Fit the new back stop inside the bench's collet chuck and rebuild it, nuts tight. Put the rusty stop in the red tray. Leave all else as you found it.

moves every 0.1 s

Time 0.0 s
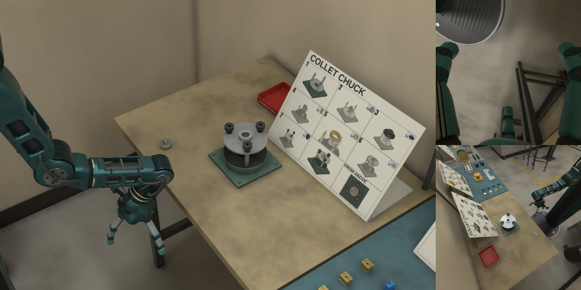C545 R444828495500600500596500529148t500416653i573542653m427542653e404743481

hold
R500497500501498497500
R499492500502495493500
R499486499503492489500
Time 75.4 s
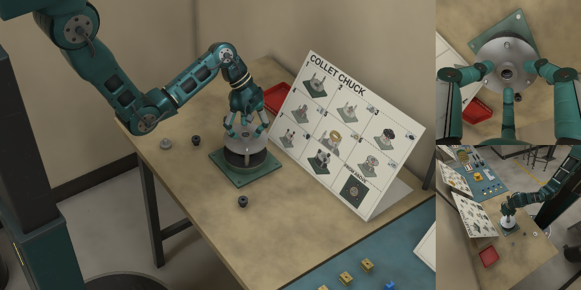C545 R517781551500600499410500544050t500467653i529517652m472516652e449740520

R501500514
hold
hold
R500500499500500500500
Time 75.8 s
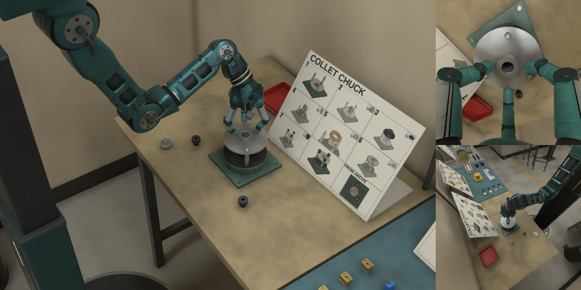C545 R517781553500600500411500545050t500467653i529517652m472516652e450739522

R500501500
R500508500
R501516500
R500518499
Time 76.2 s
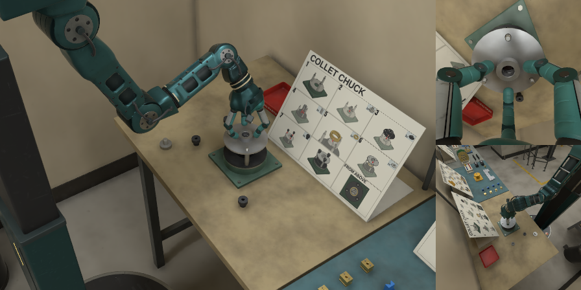C545 R517786553500600500411500545050t500467653i529517652m472516652e450739521

R500514499
R500507499
hold
hold
Rt500504500i498499500m502499500
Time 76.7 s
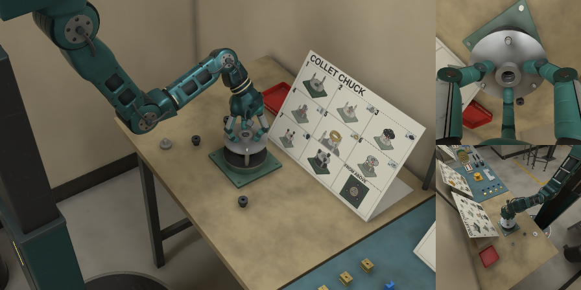C545 R517788553500600500411500545050t500467653i529517652m472516652e449740521

Rt500506500i496498500m504498500
Rt500506500
Rt500506500i496498500m504498500
Rt500506500i496498500m504498500
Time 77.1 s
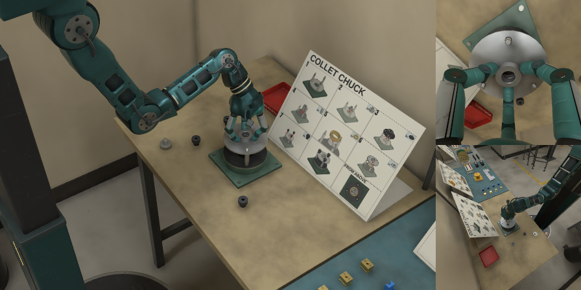C545 R517788552500600500411500545039t500474653i525514652m475514652e449740521

Rt500501499i496498500m504498500
Ri496498500m500500499
Rt500506498i496498498m505497498
Rt500513496i489493495m513493495
Rt500515495i486492494m516491494
R499499500i487492494
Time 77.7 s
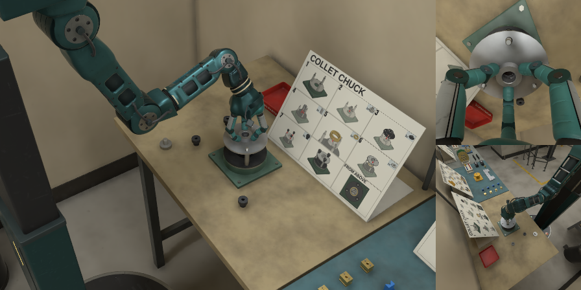C545 R517788552500600500411500545034t500476653i522513652m477513652e449740521

R499492500
R499484500
R500478500t500515494i485491493m517490492
R500477499t500516493i484490492m518489491
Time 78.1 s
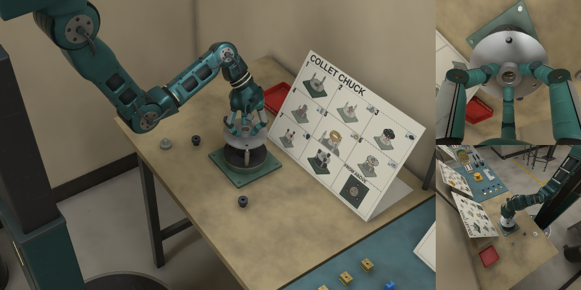C545 R517783553500600500411500545034t500476653i522513652m477513652e450739521

R504481493t500514494i486492493m516490492
R510486484t500513495i487492494m514491493
R518493471t500515494i485491493m516490492
R524500460t500516493i483490491m518489490
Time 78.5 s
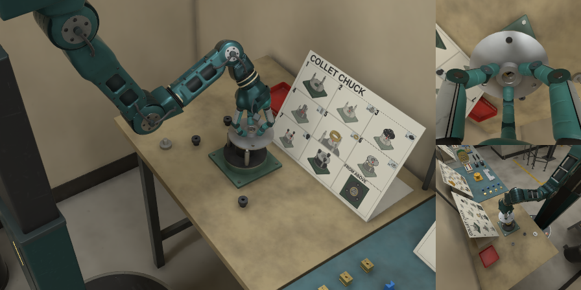C545 R522778544500600500411500545034t500476653i522513652m477513652e452739520

R527504454t500518492i481489490m520487489
R527507454
R525513457m520488490
R522523462m520488490
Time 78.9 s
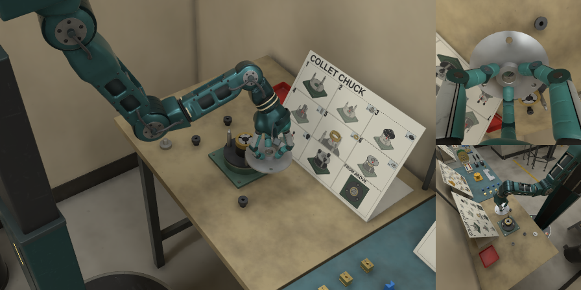C545 R533782526499600500411499545034t500476653i522513652m477513652e456739513

R517535472
R511545481
R506549488
R504548492
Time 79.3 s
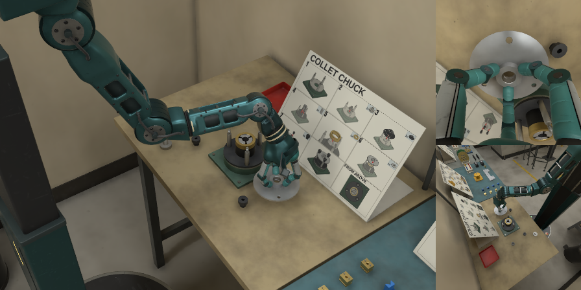C545 R538801518499600500411499545034t500476653i522513652m477513652e458738510

R502537497
R500526500
R500517502
R499512501
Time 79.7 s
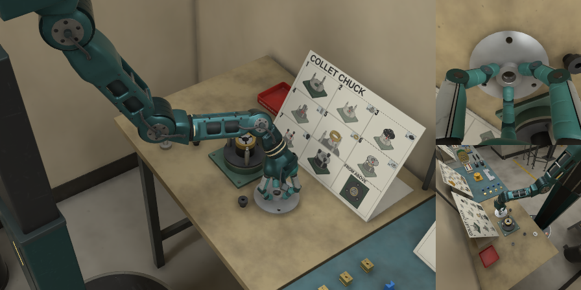C545 R538812517500600500411500545034t500476653i522513652m477513652e461737510

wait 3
R500501500
hold
hold
Rt500513495i485491493m515490493
Rt500505498i495497498m505497498
Rt500499500i501500500m499500500
Rt500499500
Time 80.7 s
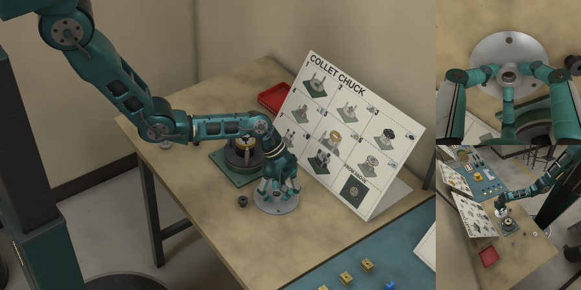C545 R538812517500600500411500545035t500476653i523513652m477513652e461737510

Rt500498500i501501500m499501500
Rt500498500i502501500m498501500
Rt500493500i505503500m495503500
Rt500488500i510506500m491505500
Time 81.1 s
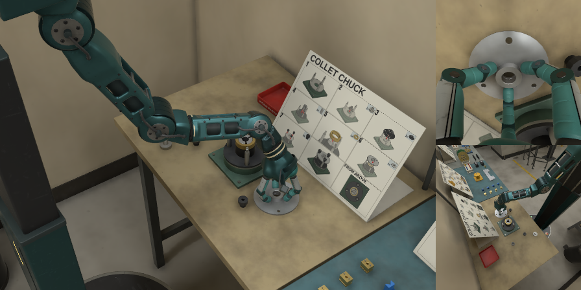C545 R538813517500600500411500545045t500470653i527515652m473516652e461737510

Rt500485500i513508500m487507500
Rt500488500
Rm495503500
Rm498501500
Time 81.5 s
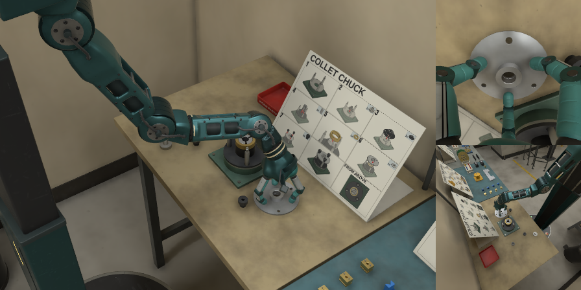C545 R538813517500600500411500545072t500456653i538522652m462522652e461737510

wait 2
R500498500
R500488500
R499476502
R496464507
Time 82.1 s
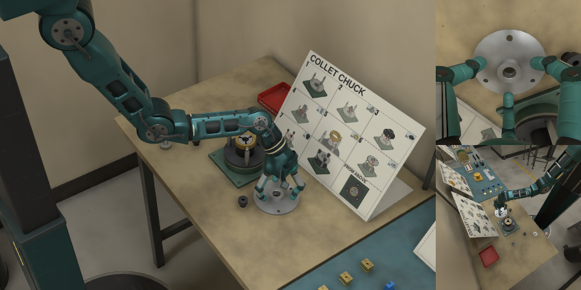C545 R538808518500600500411500545072t500455653i538522652m462522652e459738510

R492456513
R488452520
R485455525
R481463532
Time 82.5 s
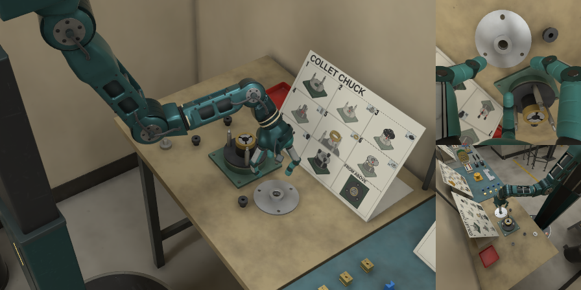C545 R534789525501600500411501545072t500455653i539522652m462522652e455739512

R478472538
R475483543
R473493546
R474504545
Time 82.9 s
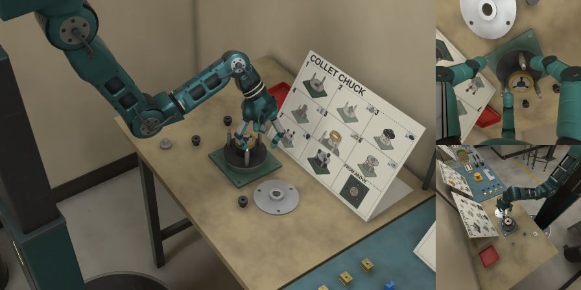C545 R524781542501600500411500545072t500455653i539522652m462522652e452739518

R477512539
R485523524
R494530509
R499526501
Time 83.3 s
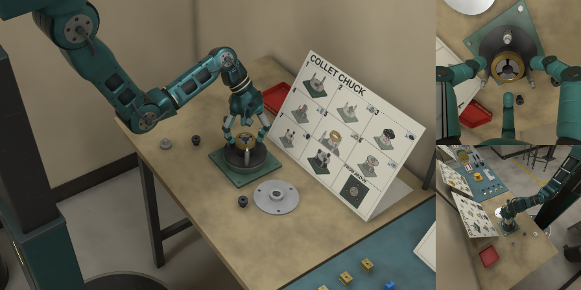C545 R517789553500600500411500545072t500455653i539522652m462522652e449740521

R501516500
R501507500
R500502500
hold
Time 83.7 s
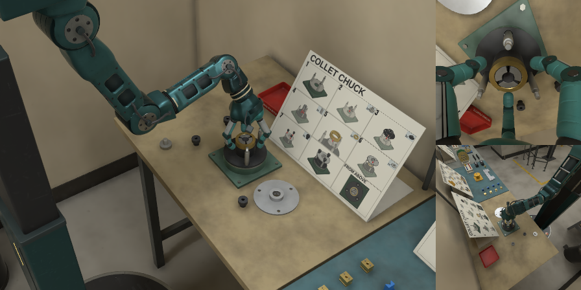C545 R517794553500600500411500545072t500455653i539522652m462522652e449740521

hold
Rt500503500i498499500m502499500
Rt500506500i496498500m504497500
hold
Rt500506500i496498500m504497500
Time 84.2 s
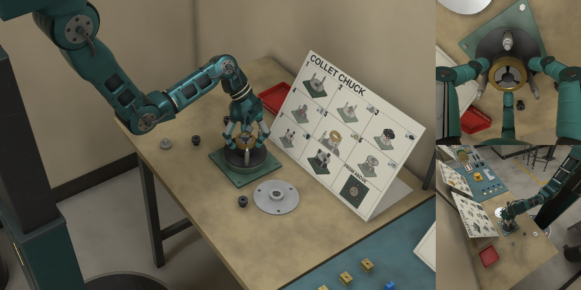C545 R517794552500600500411500545065t500460653i536521652m465520653e449740521

Rt500506500i496498500m504497500
Rt500506500i496498500m504497500
Rt500501500i496498500m504497500
Ri496498500m501500500
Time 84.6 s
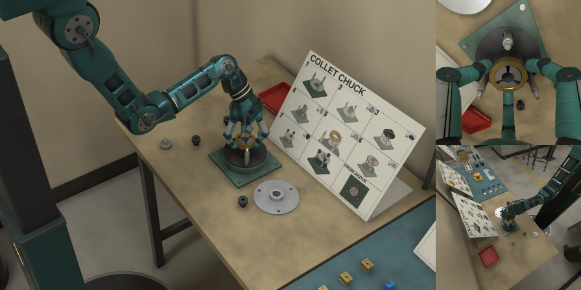C545 R517794553500600500411500545056t500465653i532518652m468518653e449740521

Ri496498500
Rt500504499i498499500m504498499
Rt500510498i492495498m511494497
Rt500515496i486492495m517490494
R500498500t500515495i483490493m518489493
R500488500
